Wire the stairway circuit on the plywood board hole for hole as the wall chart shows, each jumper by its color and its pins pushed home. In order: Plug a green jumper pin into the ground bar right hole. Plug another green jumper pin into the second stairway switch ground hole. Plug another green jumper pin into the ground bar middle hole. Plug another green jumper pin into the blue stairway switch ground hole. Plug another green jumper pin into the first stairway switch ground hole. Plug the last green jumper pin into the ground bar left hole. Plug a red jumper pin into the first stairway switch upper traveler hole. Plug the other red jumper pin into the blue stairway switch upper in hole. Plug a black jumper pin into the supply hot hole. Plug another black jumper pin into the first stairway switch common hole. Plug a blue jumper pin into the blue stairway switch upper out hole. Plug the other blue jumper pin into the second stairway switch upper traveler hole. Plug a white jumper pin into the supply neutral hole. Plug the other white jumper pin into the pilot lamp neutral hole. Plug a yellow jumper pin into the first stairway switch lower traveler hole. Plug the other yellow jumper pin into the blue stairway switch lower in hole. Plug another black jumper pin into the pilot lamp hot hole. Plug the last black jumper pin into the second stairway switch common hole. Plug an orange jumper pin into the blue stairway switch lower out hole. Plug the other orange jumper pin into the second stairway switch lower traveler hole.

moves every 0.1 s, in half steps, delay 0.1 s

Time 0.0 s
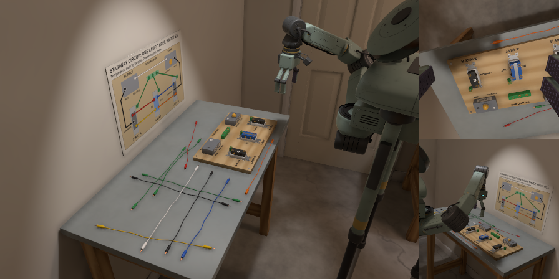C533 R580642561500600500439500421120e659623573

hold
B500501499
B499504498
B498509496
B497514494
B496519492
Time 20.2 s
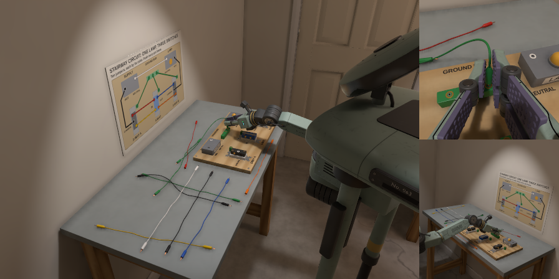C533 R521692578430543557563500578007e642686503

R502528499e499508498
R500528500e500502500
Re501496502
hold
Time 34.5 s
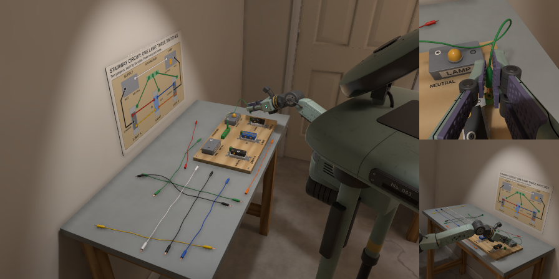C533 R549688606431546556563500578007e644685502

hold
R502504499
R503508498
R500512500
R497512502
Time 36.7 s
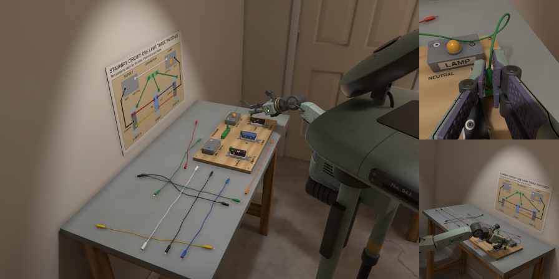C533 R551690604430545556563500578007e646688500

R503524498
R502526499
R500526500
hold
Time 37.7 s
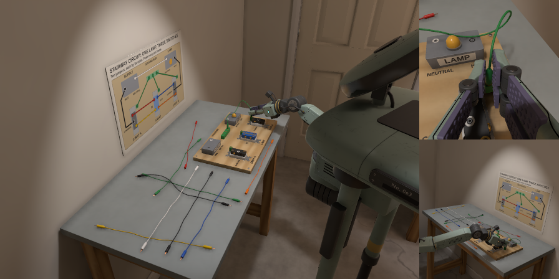C533 R552692604430544556562500578008e646689499

hold
R500498500
R500500500
R503498498
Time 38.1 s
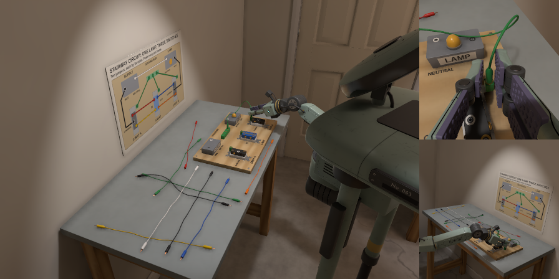C533 R552692604431546556563500578014e646688499

R509494493
R520488487
R525482480500498500503
R520482484499498498500
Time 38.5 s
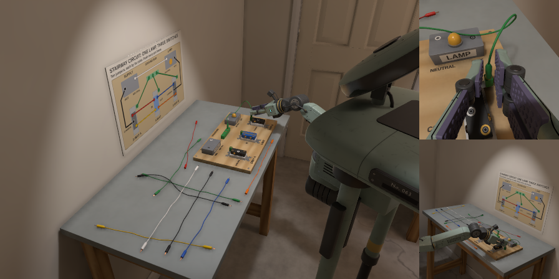C533 R555690601430546556563500578014e649688497

R514484489496500495500
R508476491491500489500
R509464493486500483500
R508452494481500476500
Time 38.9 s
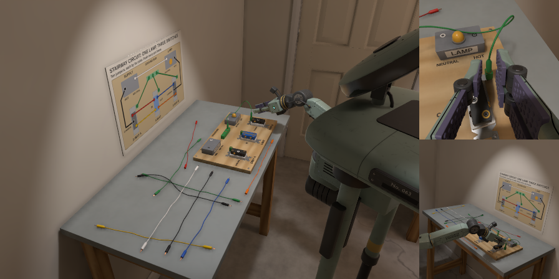C533 R558684599434554553563500578016e650680498

R505448493479500473500
R500442490478502472500
R492442483479504473500
R477448470480510478500
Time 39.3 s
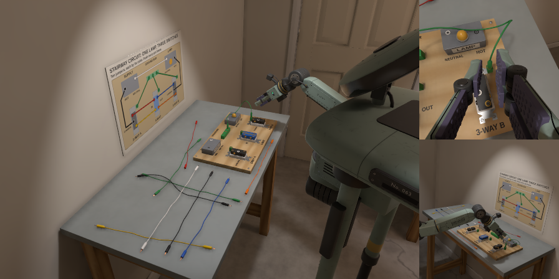C533 R558673597447572544564500577016e644660504

R463456456482516481500
R449470441486522486500
R434478429489526489500
R427490420490528490500
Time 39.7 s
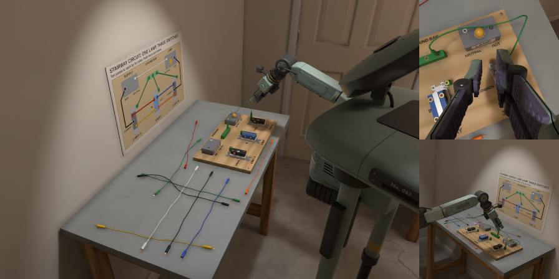C533 R548666585462582542574501567017e638644506

R426496418491528492500e461450508
R424500417489528493500
R426502418489526493500
R424502417488528494500e431476526
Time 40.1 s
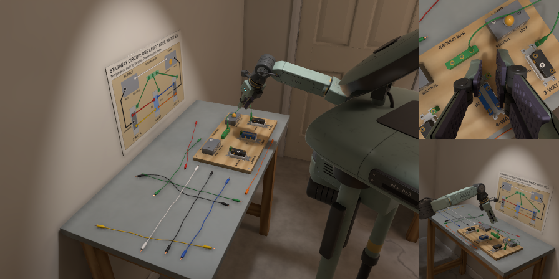C533 R532665568475587543586500550016e628633508

R426500418488528494500e424492532
R424500420486528496500e413504535
R424500417488528494500e407494527
R424502417488528497500
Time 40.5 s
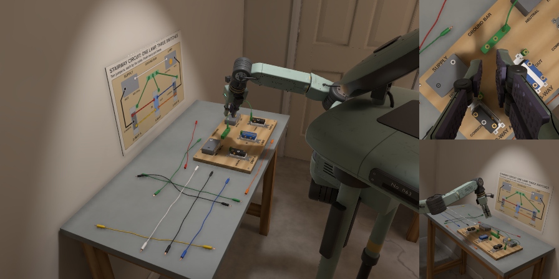C533 R516665551487591539595500532017e611632515

R424500417488528497500
R426500418488528497500
R424500417488528497500
R423500415486528498500
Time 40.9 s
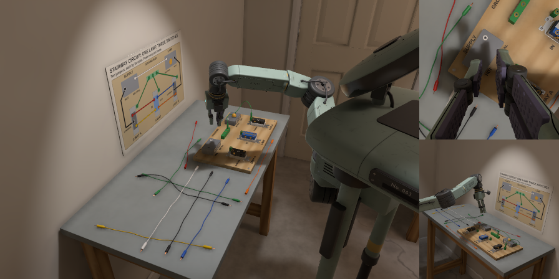C533 R500665533496594533599500511016e591626515

R423500415487528500500
R426502418488528501500
R423502415487528503500
R424502417487526503500
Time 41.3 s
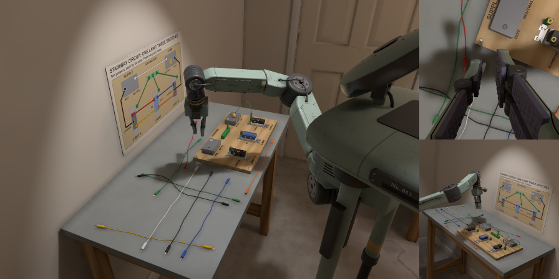C533 R484666516502597524600500491016e571624512

R426504418487528503500e411508478
R427516420487528503500
R431530425487528503500
R433544425488528504500
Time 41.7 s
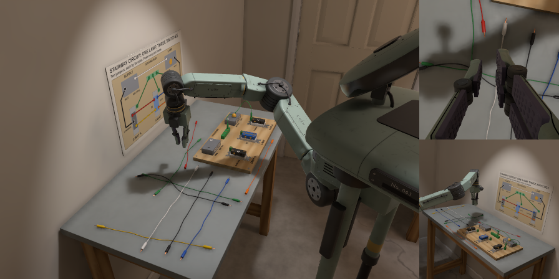C533 R469669499505599514596500470017e553626507

R437554430489528506500
R437562433488528507500
R439564436488526507500
R446560441491524507500
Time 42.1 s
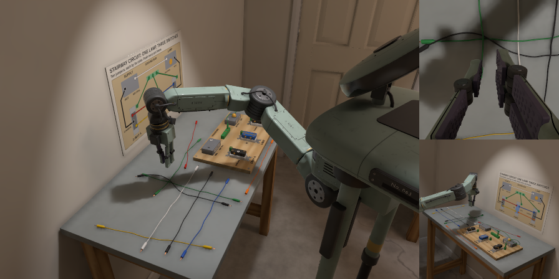C533 R457679486504600506589500454017e544630504

R455550449492520506500
R466536463494514505500
R478524479495510504500
R490510490
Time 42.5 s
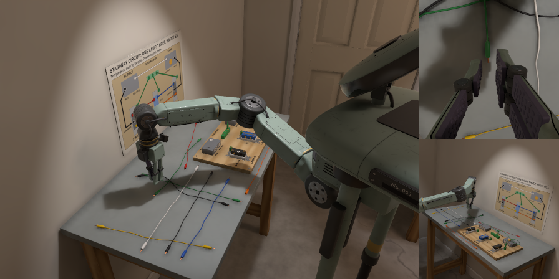C533 R448689476501600500581500442016e534637500

hold
hold
hold
R502510503
R505520509500498500500
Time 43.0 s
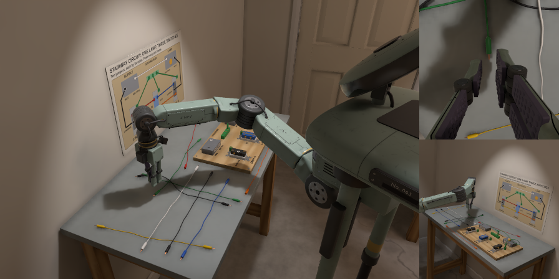C533 R448690476500600500581500441017e534637500

R510536515500494500500
R513546520500494500500
R512548519500494500500
R507544512
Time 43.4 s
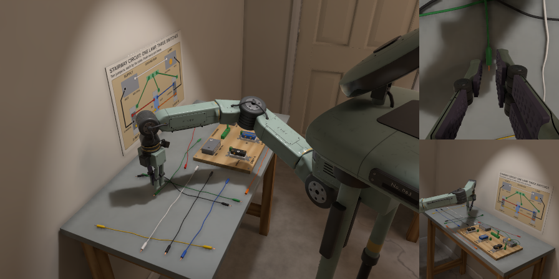C533 R450698479500600500583500444016e537641504

R503536508
R501526504
R501516502
R500508500
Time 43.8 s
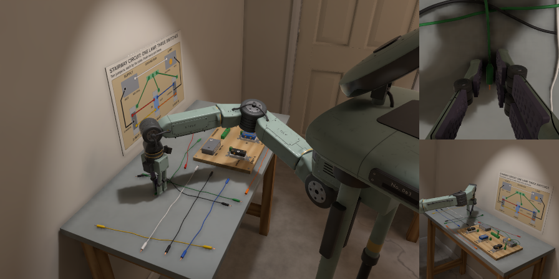C533 R450705481500600500583500445016e537644505

R500504500
R500504500500500500492
R500504500500500500492
R500504500500500500484
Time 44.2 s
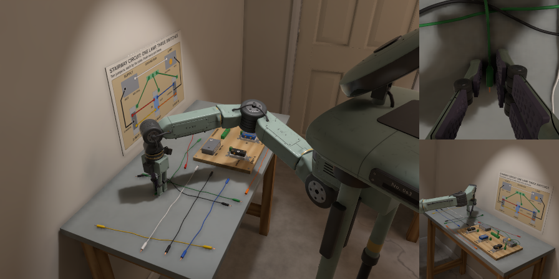C533 R451705481500600500583500445013e538644505

hold
hold
hold
R500500500
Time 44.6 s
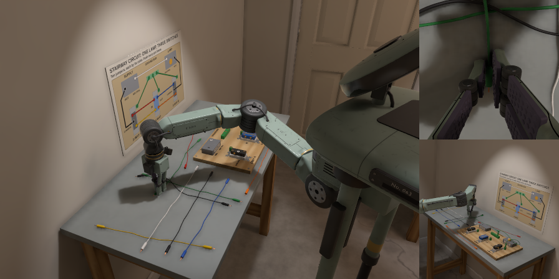C533 R451705481500600500583500445007e538644505

R500492500
R499480498
R499464498
R500456500
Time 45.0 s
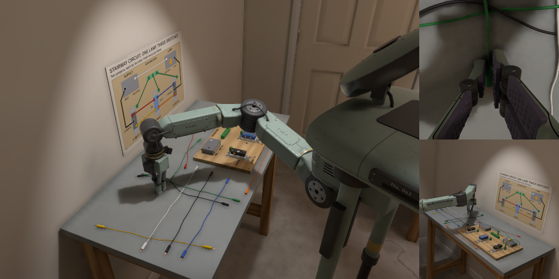C533 R450702480500600500583500445007e538642504

R500460500
R500472500
R500486500
hold
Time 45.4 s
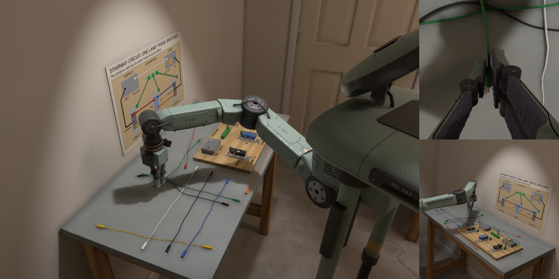C533 R450695480500600500583500445007e538639504

hold
R500486503502496499500
R501470507503494498500
R504448515503490498500
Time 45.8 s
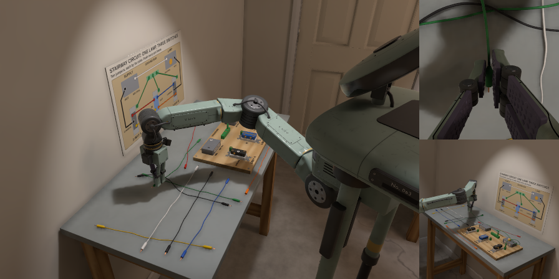C533 R450693481501600501584500446007e537638503

R507430522504484499500e505476493
R509412528501480502500
R510398533497478502500
R510396535492478506500
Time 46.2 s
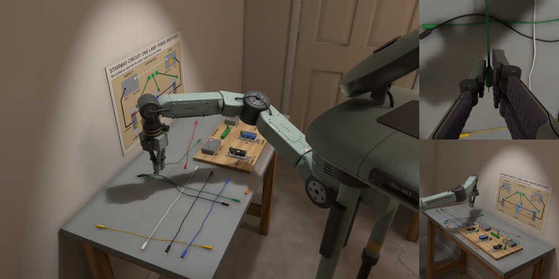C533 R452680485500600502589501455007e539633502

R510396538489478509500
R511396540489478511500
R512396541490478513500
R512394541490480516500
